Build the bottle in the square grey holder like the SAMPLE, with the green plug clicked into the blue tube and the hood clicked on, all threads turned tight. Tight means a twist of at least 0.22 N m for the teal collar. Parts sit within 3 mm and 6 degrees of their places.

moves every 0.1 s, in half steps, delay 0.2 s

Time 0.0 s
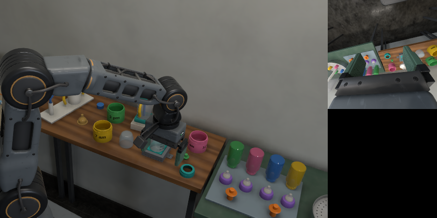C535 R515676446500600500412500547094e440602414

hold
B504500500
B516500500
B531500500
B545500500
B555500500
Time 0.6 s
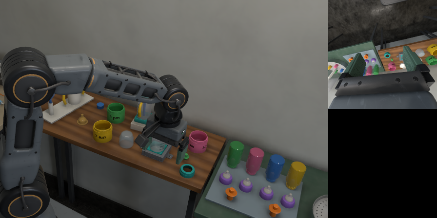C535 R518676451500600500412500547094e443602419

B559500500
B559500500
B554500500
B544500500
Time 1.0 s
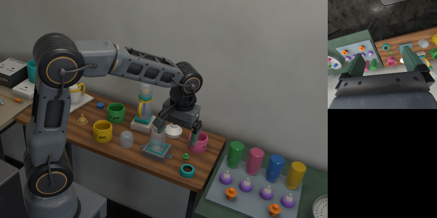C535 R528676470500600500412500547094e451602435

B530500500
B514500500
hold
hold
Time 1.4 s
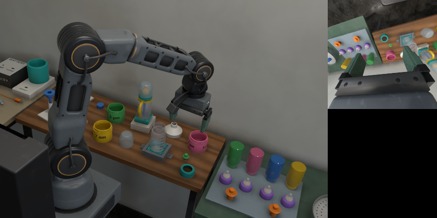C535 R536676485500600499412500547094e460602451

hold
hold
R501506507
R503516516501500502460
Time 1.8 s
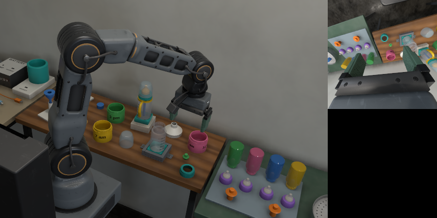C535 R536676485500600500412500547094e460602452

R508536529501500502460
R511554542500500500460
R514574553
R514584558
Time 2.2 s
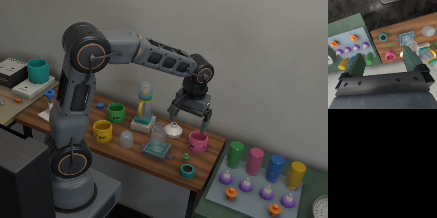C535 R537683490500600500412500547094e465603455

R515592560
R516594561
R516596561502500499460
R515596560502500499460
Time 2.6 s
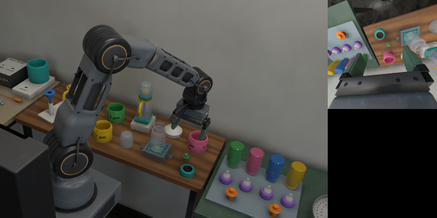C535 R540702503500600500412500547084e477608465

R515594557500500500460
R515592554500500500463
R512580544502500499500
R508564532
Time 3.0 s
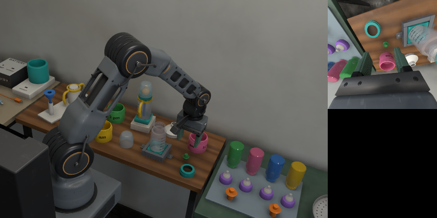C535 R542720513499600499412500547052e486615473

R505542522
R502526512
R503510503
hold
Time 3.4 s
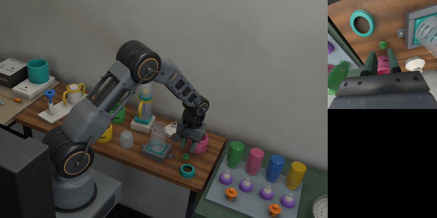C535 R544732520500600500412500547029e494624482

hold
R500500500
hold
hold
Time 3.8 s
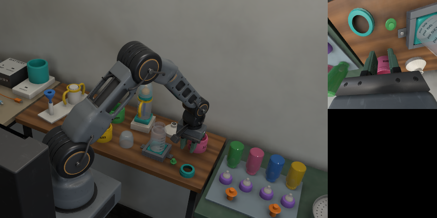C535 R544733520500600500412500547029e494625482

R496494495500494500500
R492488486500486500500
R486484476500476500500
R478484469500468500500
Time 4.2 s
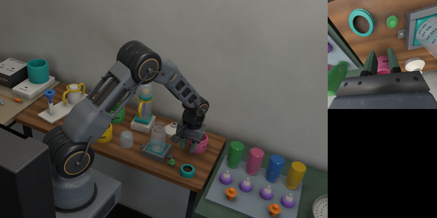C535 R543732519500600500410500544029e494624481

R468490469500462500500
R460496476500462500500
R460506486500464500500
R465512495500468500500
